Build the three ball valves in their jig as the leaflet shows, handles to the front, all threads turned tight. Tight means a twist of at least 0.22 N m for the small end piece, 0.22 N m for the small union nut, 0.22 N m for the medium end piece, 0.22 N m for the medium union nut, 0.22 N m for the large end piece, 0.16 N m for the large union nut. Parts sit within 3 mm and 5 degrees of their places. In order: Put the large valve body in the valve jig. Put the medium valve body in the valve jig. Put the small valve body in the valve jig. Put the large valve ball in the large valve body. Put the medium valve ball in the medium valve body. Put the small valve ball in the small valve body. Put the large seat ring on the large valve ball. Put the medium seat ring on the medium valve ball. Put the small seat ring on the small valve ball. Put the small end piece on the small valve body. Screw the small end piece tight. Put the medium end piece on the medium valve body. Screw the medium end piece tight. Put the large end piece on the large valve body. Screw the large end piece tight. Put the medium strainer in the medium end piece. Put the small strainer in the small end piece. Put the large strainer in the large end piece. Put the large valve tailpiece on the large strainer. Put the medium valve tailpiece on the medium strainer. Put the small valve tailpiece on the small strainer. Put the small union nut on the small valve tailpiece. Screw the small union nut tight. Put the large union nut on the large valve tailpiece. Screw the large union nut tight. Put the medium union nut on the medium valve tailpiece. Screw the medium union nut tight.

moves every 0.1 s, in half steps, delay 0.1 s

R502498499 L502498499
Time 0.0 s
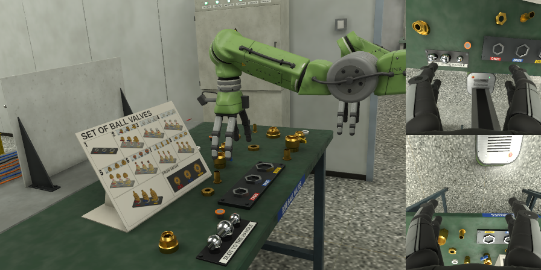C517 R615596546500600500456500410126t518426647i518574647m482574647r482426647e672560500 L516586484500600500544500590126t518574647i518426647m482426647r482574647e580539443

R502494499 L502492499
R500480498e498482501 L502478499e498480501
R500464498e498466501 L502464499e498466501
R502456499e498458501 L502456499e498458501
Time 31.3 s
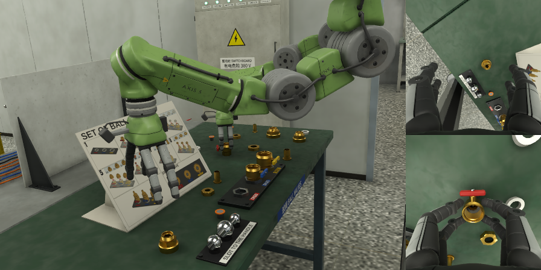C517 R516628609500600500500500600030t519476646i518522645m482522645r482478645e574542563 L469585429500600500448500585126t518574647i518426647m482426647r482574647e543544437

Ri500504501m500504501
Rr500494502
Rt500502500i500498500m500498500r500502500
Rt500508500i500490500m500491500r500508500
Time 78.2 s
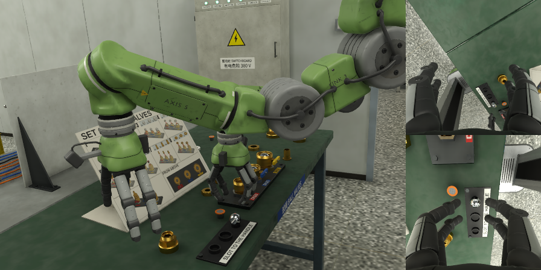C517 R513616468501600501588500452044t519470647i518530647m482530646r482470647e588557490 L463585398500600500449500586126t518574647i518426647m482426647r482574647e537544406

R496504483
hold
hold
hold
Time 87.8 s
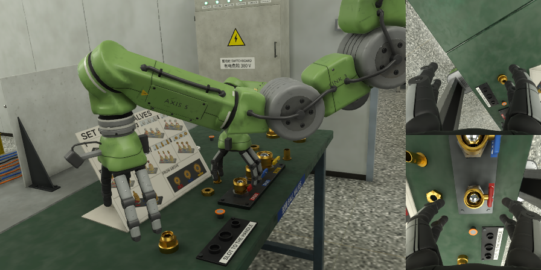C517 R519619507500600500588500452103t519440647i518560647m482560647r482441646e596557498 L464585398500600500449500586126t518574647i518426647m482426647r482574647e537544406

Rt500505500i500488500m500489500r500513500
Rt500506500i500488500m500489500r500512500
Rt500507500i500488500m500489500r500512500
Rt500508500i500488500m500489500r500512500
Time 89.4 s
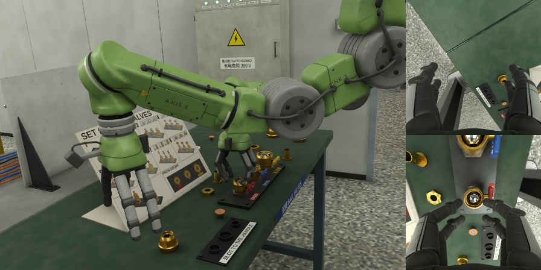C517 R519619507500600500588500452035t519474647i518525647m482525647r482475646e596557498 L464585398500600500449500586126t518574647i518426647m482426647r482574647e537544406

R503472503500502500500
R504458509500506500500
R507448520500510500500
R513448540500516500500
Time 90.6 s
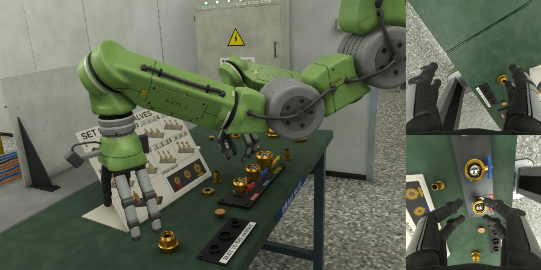C517 R522606520500600500580500441035t519474647i518525647m482526647r482475646e596554500 L464585398500600500449500586126t518574647i518426647m482426647r482574647e537544406

hold
Rt500495501i500505501m500505501r500495501
Rt500481504i500516503m500516503r500481504
Rt500465503i500534503m500533503r500469503
Rt500460499i500537500m500537500r500459499
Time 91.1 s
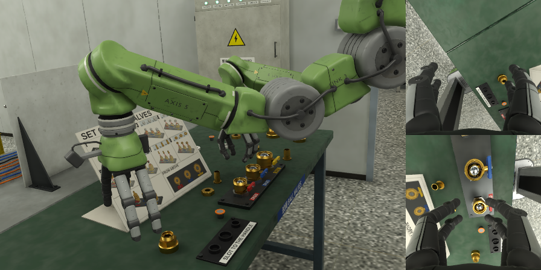C517 R522606520500600500580500441055t519463650i518534649m482534649r482465649e596554500 L464585398500600500449500586126t518574647i518426647m482426647r482574647e537544406

Rt500470496i500534497m500534497r500470497
Rm500520496
Rt500494498m500510497r500491498
hold
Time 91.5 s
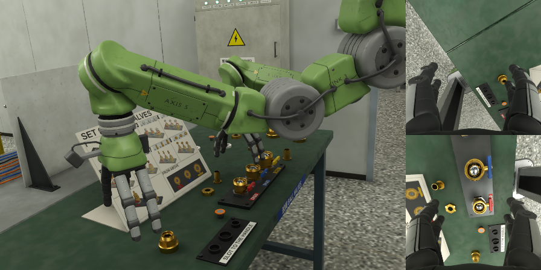C517 R522606519500600500580500441126t519428647i518572647m482572647r482430648e596554500 L464585398500600500449500586126t518574647i518426647m482426647r482574647e537544406

Rt499500500
Rt500499500m500501500
B502498500
B508492500
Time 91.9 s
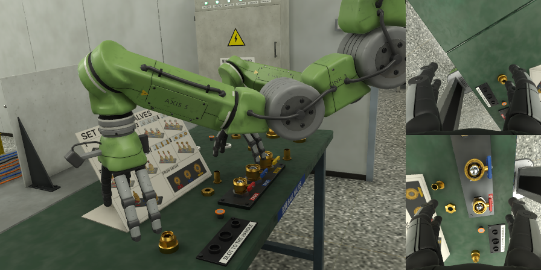C517 R522606519500600500580500441126t518426647i518573647m482574646r482426647e596554500 L464585398500600500449500586126t518574647i518426647m482426647r482574647e537544406

B517484500
B526475500
B534468500
B540461500
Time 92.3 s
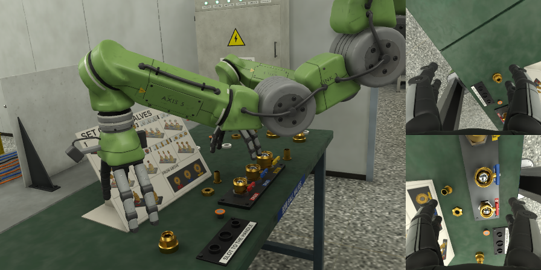C517 R519605529500600501580501441126t519426647i518574647m482574647r482426647e594554509 L461585407500600501449499586126t518574647i518426647m482426647r482574647e535544415

B545457500
R500502502500502500500 B548455500
B548455500
B546456500
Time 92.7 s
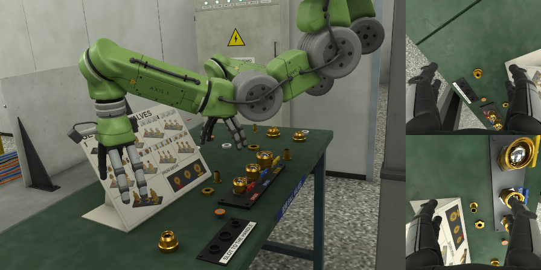C517 R511606556500600500580500440126t519426647i518574647m482574647r482426647e586554533 L452584434500600500449500586126t518574647i518426647m482426647r482574647e527544439

B543458500
R505496497 B539463500
B533469500
B525477500
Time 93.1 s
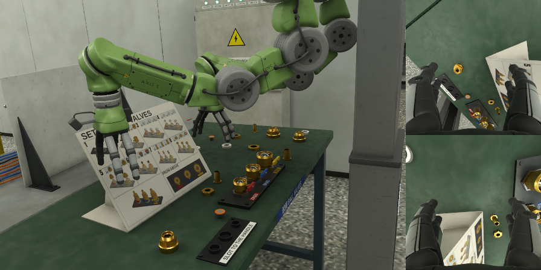C517 R503606579500600500580500440126t519426647i518574647m482574647r482426647e578554557 L445584458500600500449500586126t518574647i518426647m482426647r482574647e519544463

B516484500
hold
hold
hold
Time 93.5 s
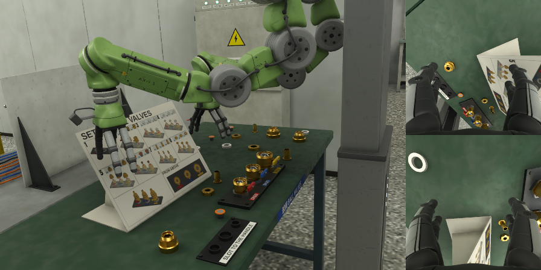C517 R501606588500600500580500440126t519426647i518574647m482574647r482426647e575554567 L442585466500600500449500586126t518574647i518426647m482426647r482574647e516544473

hold
hold
hold
hold
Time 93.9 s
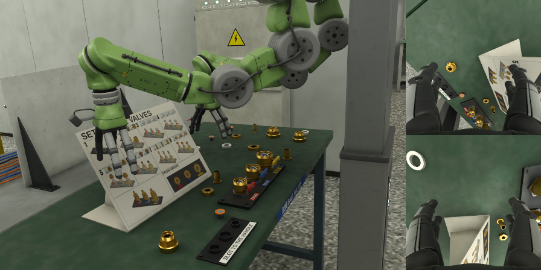C517 R501605586500600501580500440126t519426647i518574647m482574647r482426647e575554567 L442585464500600500449500586126t518574647i518426647m482426647r482574647e516544473

hold
hold
hold
hold
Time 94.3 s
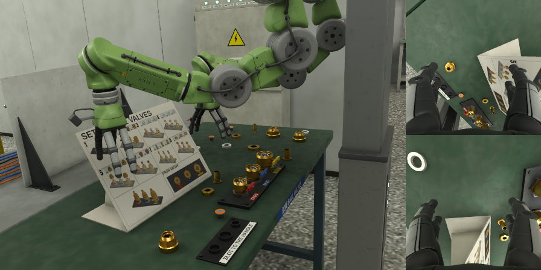C517 R501606587500600500580500440126t519426647i518574647m482574647r482426647e575554567 L442585465500600500449500586126t518574647i518426647m482426647r482574647e516544473

R497492514t500505500i500495500m500495500r500505500
R490492531t500511500i500490500m500489500r500511500
R485494542t500512500i500489500m500488500r500511500
R484496546t500510499i500490499m500489499r500510499
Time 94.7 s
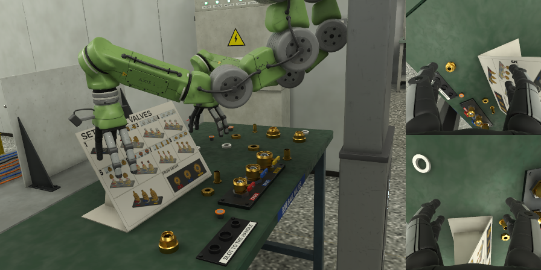C517 R499605590500600500580500440117t519433647i518566647m482566647r482434647e573553568 L442585464500600500449500586126t518574647i518426647m482426647r482574647e516544473

R482498553500502500500t500507499i500490499m500489499r500511499
R480502561t500506500i500490500m500489500r500511500
R477506566t500506500i500489500m500487500r500512500
R477510568502502500500t500506500i500488500m500487497r500513498
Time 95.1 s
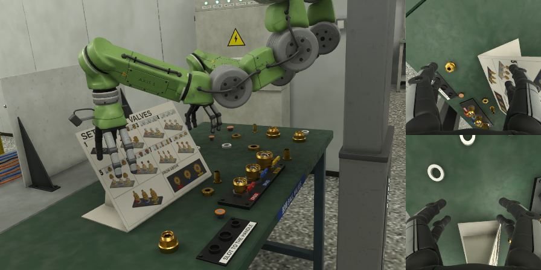C517 R495605602500600500579499439095t519443646i518554647m482553646r482447647e567552572 L442585464500600500449500586126t518574647i518426647m482426647r482574647e516544473

R475514568t500507500i500489496m500488493r500512494
R475520566t500508500i500489491m500487487r500513488
R478528563501502502500t500509499i500488485m500489487r500512486
R481534559t500509496i500490487m500496493r500504493
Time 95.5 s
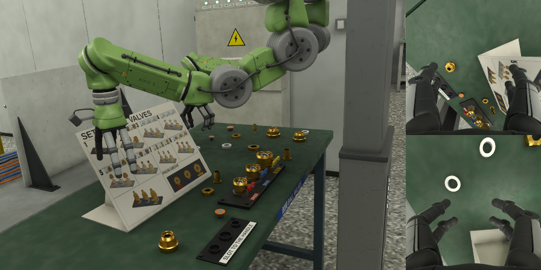C517 R489609616501600500579499438071t519452646i518539641m482536637r482463639e558550580 L442585465500600500449500586126t518574647i518426647m482426647r482574647e516544473

R482540555t500509492i500496494m500497496r500503495
R484542548500502502500t500509489i500498497m500499498r500501498
R486540538t500506492
R491534527t500503495
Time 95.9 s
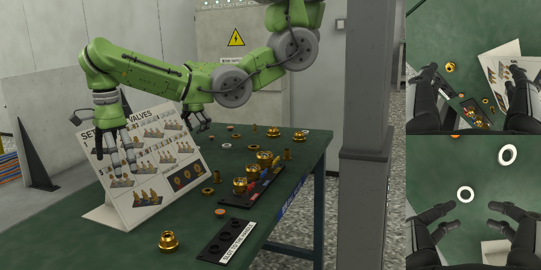C517 R485618627500600499578499437052t519464637i518532632m482531631r482468631e551548587 L442585465500600500449500586126t518574647i518426647m482426647r482574647e516544473

R495532519t500502496
R497528514502500500500t500503496
R498516508t500502501i500496499m500496499r500504499
Rt500500501i500501500m500501500r500500499
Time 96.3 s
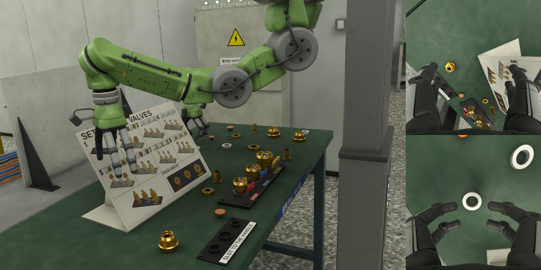C517 R484624632501600500578499437048t519467632i518531631m482531630r482469631e548547591 L442585465500600500449500586126t518574647i518426647m482426647r482574647e516544473

Rt500501499i500501500m500501500r500499500
Rr500498500
hold
hold
R502502499
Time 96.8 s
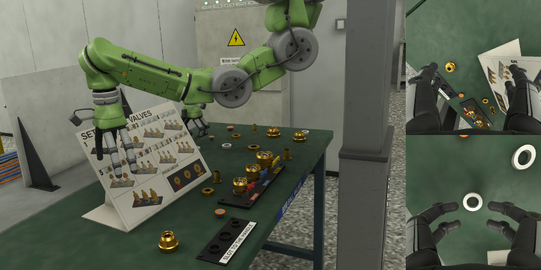C517 R483624632500600500578500437047t519469631i518531630m482531630r482469630e547547591 L442585465500600500449500586126t518574647i518426647m482426647r482574647e516544473

R502504499
hold
R502500500
hold
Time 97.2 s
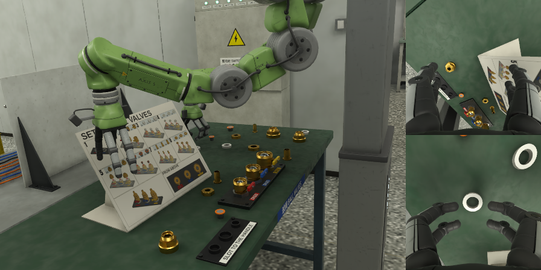C517 R483625632500600500578500437047t519469631i518532630m482531630r482469630e547547591 L442585465500600500449500586126t518574647i518426647m482426647r482574647e516544473

hold
R502514500t500499500
R502530500t500502500i500496499m500496499r500504499
R502542500t500501499i500499500m500499500r500501500
R502544500t500501500i500497500m500497500r500503500
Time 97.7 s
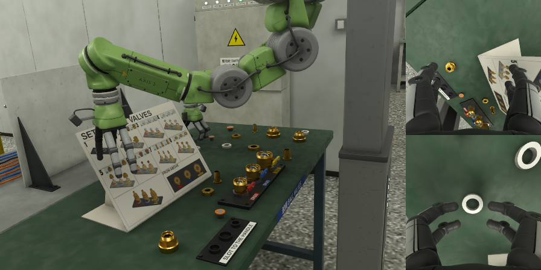C517 R483629632500600500578500437047t519468631i518531630m482531630r482469630e546547592 L442585465500600500449500586126t518574647i518426647m482426647r482574647e516544473

R502538500i500501501m500501501r500499501
R502526499
R502512499i500501500
R504504499r500499500
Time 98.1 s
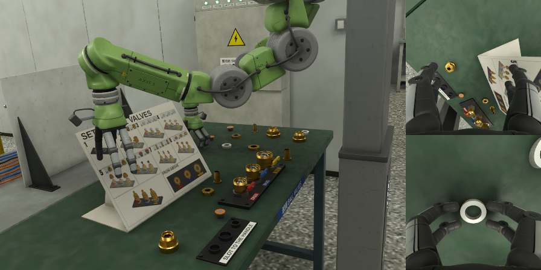C517 R483637632501600500578500437044t519469631i518530631m482530631r482470631e544546593 L442585465500600500449500586126t518574647i518426647m482426647r482574647e516544473

hold
hold
Rt500504500i500497500m500497500r500503500
R502498500500498502500t500506500i500492500m500491500r500509500
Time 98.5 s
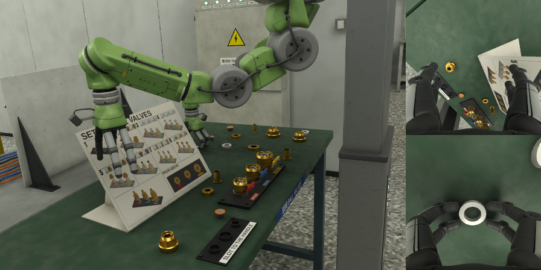C517 R484638632500600500578500437045t519469631i518530630m482530631r482469631e544546593 L442585465500600500449500586126t518574647i518426647m482426647r482574647e516544473

Ri500493500m500495500r500510500
R502498500500500500500t500504500m500495500r500505500
Ri500495500m500495500r500504500
R502498499t500502500i500499500m500499500r500500499
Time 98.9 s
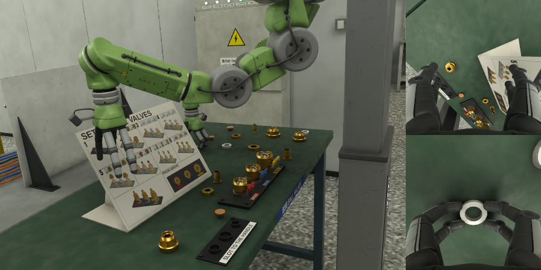C517 R483637632500600500578500438033t519475631i518524631m482525631r482477631e544546593 L442585465500600500449500586126t518574647i518426647m482426647r482574647e516544473

R502496499t500499499i500497499m500497499r500504499
R502494499t500501498i500494497m500494497r500508497
R502486500t500502498i500493497m500493497r500508497
R504476499t500501499i500495498m500494498r500507497
R511456490i500496498m500496498r500506497
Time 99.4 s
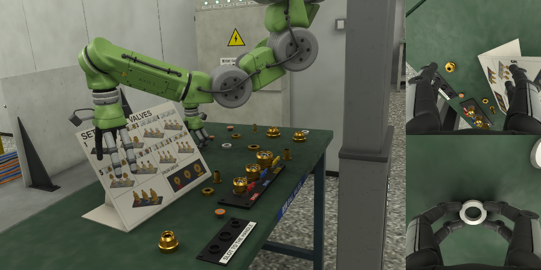C517 R483636632500600500578500438033t519475630i518523631m482524631r482476631e545546593 L442585465500600500449500586126t518574647i518426647m482426647r482574647e516544473

R519436480
R537424458i500495498r500507497
R555420438t500502499i500494498m500496498
R571430421m500495498r500508497
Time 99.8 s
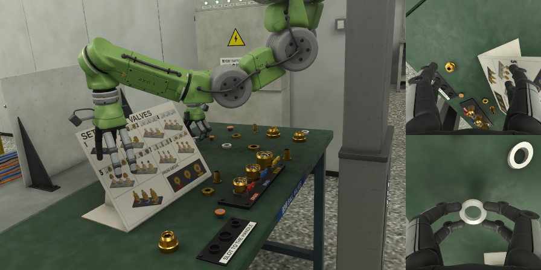C517 R487624628499600500578501438034t519474630i518524631m482523630r482477631e553550587 L442585465500600500449500586126t518574647i518426647m482426647r482574647e516544473

R580444411t500503499i500493497
R584462406
R584472404
R586482404
